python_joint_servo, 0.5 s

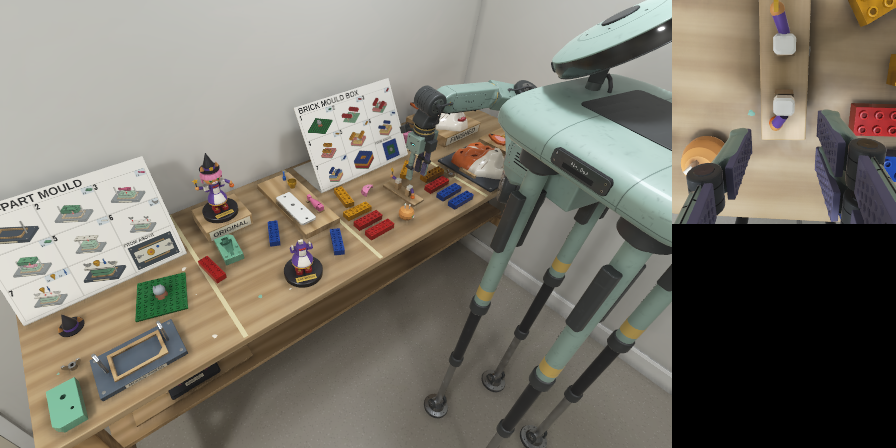R joints 42 102 -66 134 -67 97 79, 509 152 116, 5 1 -100, 31 -95 0, 43. Torso joints 610. Base. Camera -371 784 840, 69 -27 -67, -37 -93 -1
arm.servo_j([0.725, 1.782, -1.157, 2.340, -1.176, 1.699, 1.374])
arm.gripper.move(0.043)
torso.move(0.610)
base.move(0.000, 0.000, 0.000)

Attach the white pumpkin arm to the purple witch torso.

arm.servo_j([0.724, 1.735, -1.299, 2.397, -1.312, 1.629, 1.391])
arm.gripper.move(0.035)
